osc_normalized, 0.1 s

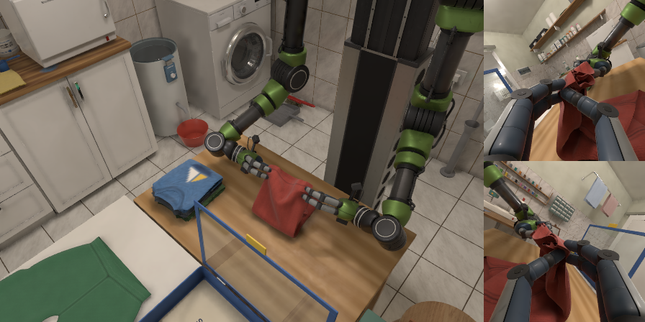R 390 -70 129, 24 93 27, 73 -36 58, 0, tips 0 -7 141, 12 7 144, -12 7 143. L 378 66 129, 35 -91 22, -69 -41 -60, 0, tips 0 3 140, 12 -6 144, -12 -7 144. Base. Camera 955 408 909, -49 -52 -70, -68 73 -5

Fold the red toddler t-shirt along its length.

[-0.022, -0.004, -0.025, -0.054, -0.074, 0.049, 1.00, 0.000, 0.000, 0.000, 0.000, 0.000, 0.000, 0.000, 0.000, 0.000, -0.023, -0.003, -0.019, 0.054, -0.067, -0.068, 1.00, 0.000, 0.000, 0.000, 0.000, 0.000, 0.000, 0.000, 0.000, 0.000, 0.000, 0.000, 0.000]
